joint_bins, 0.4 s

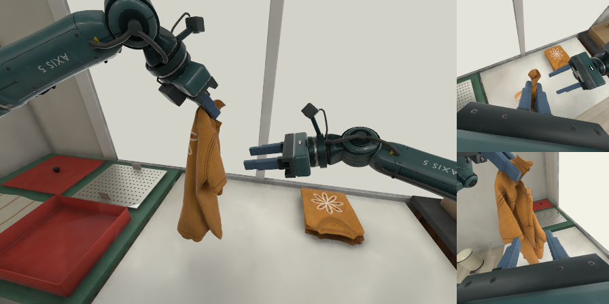R joints 86 35 -85 92 -39 34 -59, 513 45 1124, 9 95 -28, 100 -9 1, 51. L joints 109 47 -76 105 -90 78 24, 515 139 1228, 56 -33 -76, -59 -81 -8, 7. Torso joints 412. Base. Head 12 30. Camera 118 18 1365, 85 18 -50, 21 -98 0

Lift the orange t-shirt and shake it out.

125 102 135 104 134 140 125 107 128 128 128 128 128 128 128 18 128 128 128 128 128 128
